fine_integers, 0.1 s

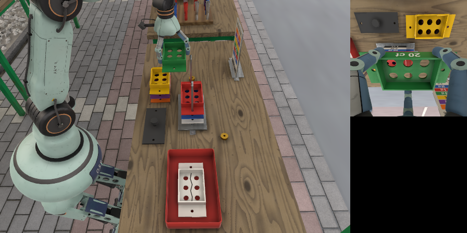R 341 293 264, 0 0 -100, 51 86 0, 110, tips 0 -59 147, 52 29 148, -62 34 147. Base. Camera 406 -568 823, -5 68 -73, 100 1 -5
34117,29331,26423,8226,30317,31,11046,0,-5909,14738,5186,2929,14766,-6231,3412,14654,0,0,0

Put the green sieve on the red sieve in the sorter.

37186,25861,28623,8358,30281,31,9530,-100,-5209,14738,4487,3129,14766,-4517,2192,14868,12,-2,-1
